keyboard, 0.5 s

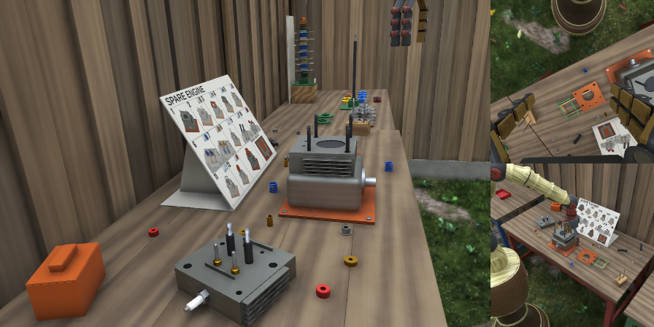R 422 53 994, 0 100 0, -67 0 -74, 132. Base. Camera 381, -2 33 94, 100 7 0

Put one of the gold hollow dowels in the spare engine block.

> d3 w1 B 10 6 2.8
